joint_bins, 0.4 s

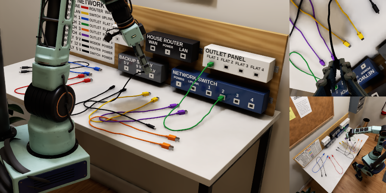R joints -28 7 6 112 -28 48 68, 481 187 963, 41 -13 -90, 31 95 1, 11. Torso joints 228. Base. Camera -345 -1007 1492, 52 75 -41, 83 -55 4

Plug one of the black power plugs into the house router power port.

140 139 135 103 150 119 52 10 128 128 128 128
